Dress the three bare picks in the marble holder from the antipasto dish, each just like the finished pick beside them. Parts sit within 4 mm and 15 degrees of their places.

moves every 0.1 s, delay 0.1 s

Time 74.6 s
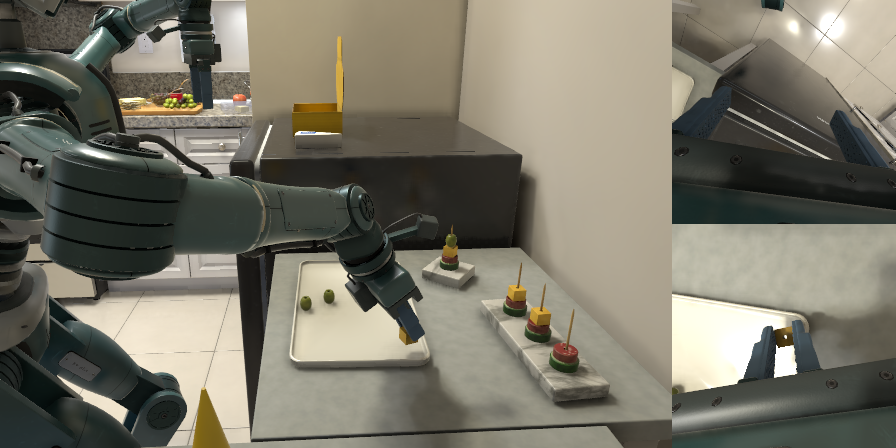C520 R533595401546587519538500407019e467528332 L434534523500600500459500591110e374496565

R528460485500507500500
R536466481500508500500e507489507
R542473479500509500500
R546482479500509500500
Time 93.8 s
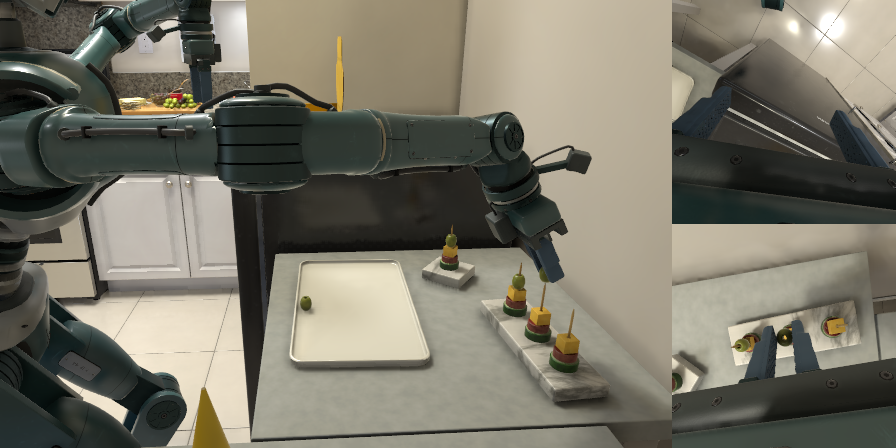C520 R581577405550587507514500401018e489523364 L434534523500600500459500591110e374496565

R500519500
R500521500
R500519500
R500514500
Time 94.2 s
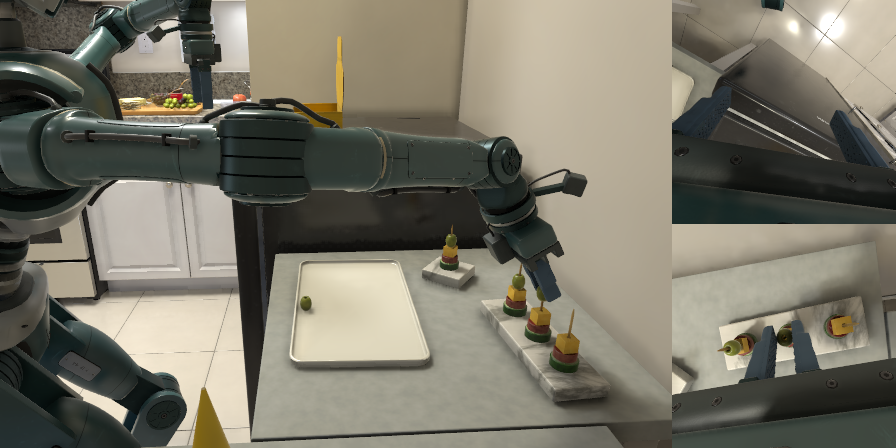C520 R581585405550587507514500401018e490526364 L434534523500600500459500591110e374496565

R500508500500500500513
R499504500e501498502
hold
hold
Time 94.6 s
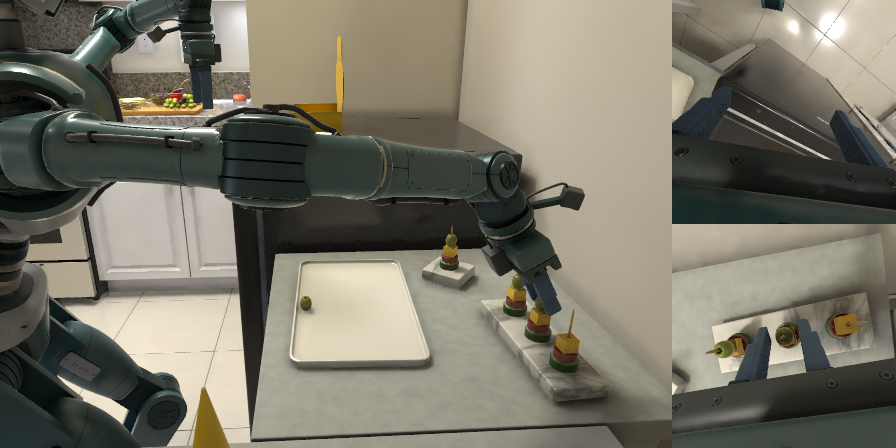C520 R581589405550587506513500401031e490528365 L434535523500600500459500591110e374496565

hold
hold
R492497499
R482493498
R472489498
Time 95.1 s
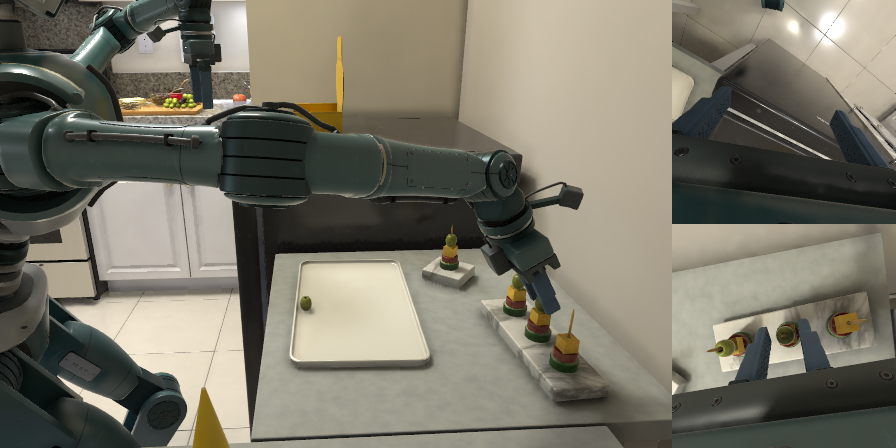C520 R579588406550587507513500401031e489527364 L434534523500600500459500591110e374496565

R464488499
R457489503500501501500
R453491508
R450495514500501500500
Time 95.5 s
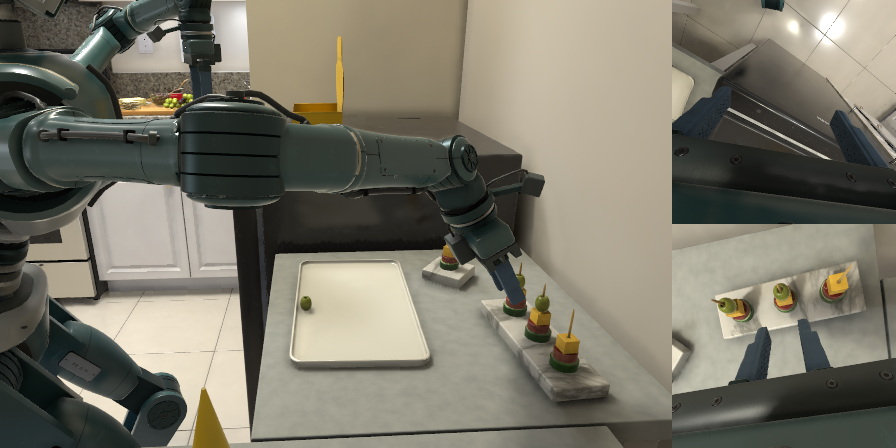C520 R565583405550586506513500401031e484523352 L434534523500600500459500591110e374496565

R450499517500501500500
R451501519500502501500
R452502520e497497496
R452504521500501501500e500495501
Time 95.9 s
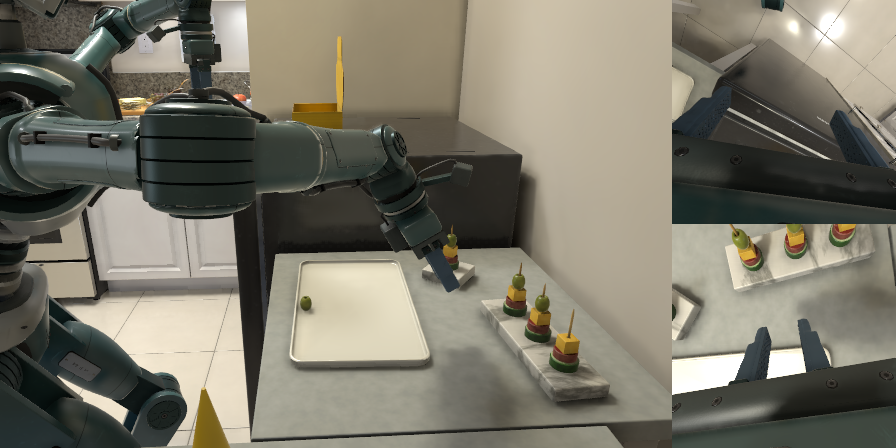C520 R544582411550586506511500401031e479522345 L434534523500600500459500591110e374496565

R452506521500502501500
R452507521
R453507521500502500500
R453509522
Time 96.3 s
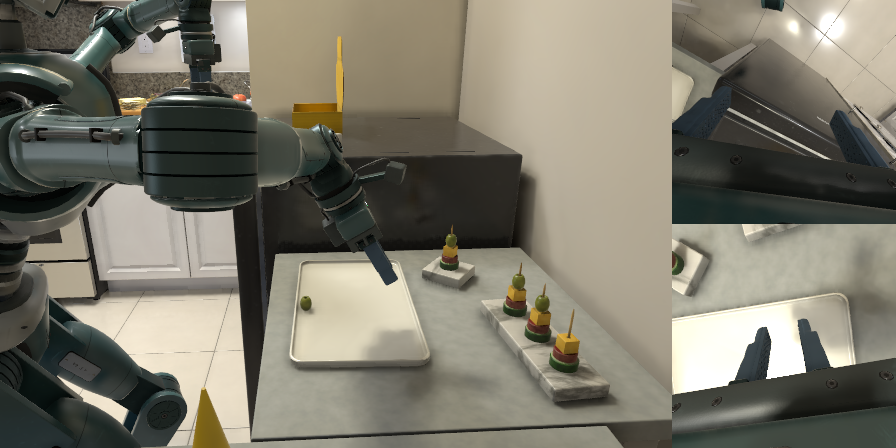C520 R523584420550587505509500400031e480521346 L434535523500600500459500591110e374496565

R455512521500501501500
R458513519500501501500
R463513517e514502526
R471512514
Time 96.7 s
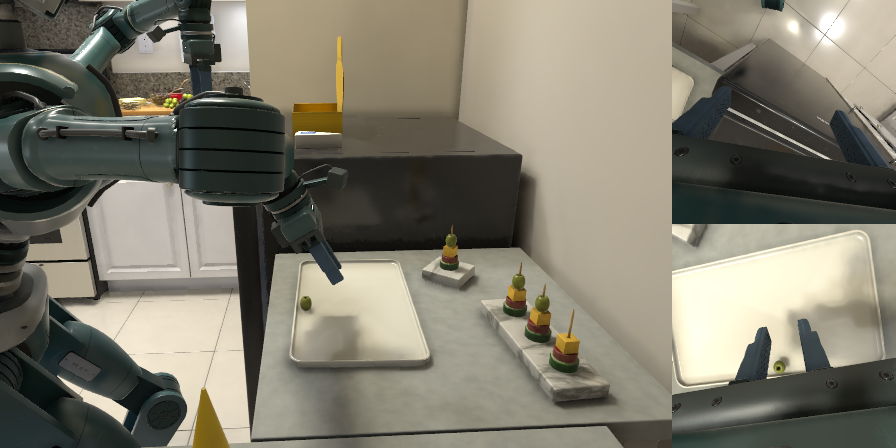C520 R504589428550586504507500400031e485523354 L434534523500600500459500591110e374496565

R480511509
R489507505
hold
hold
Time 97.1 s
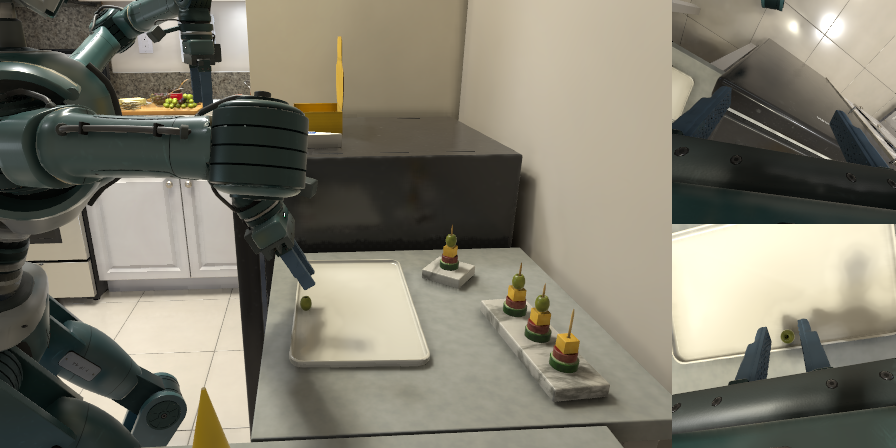C520 R495593432550587504507500400031e489524362 L434534523500600500459500591110e374496565

hold
R501508500500501500497
R501516500500501500496
R500520500
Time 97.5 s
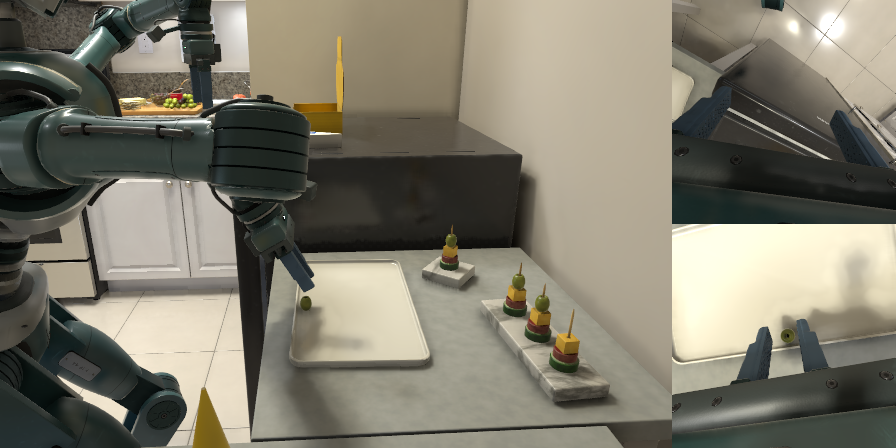C520 R495595433550587503506500400027e489525362 L434534523500600500459500591110e374496565

R500519500499500500497
R500514500
R500509500
R500505500
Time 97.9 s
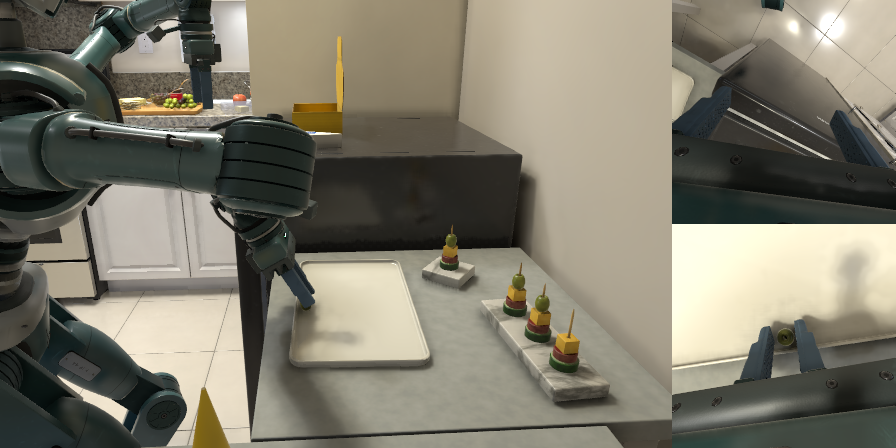C520 R495602433550587502506499400024e489529364 L434534523500600500459500591110e374496565

hold
hold
R500500500500500500497
hold
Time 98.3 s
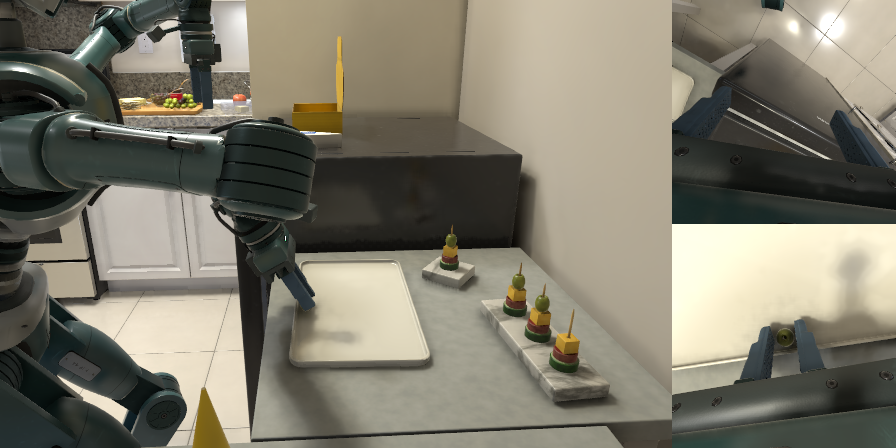C520 R495603433550587502506499400024e490530364 L434534523500600500459500591110e374496565

hold
R500500500500500500497
hold
hold
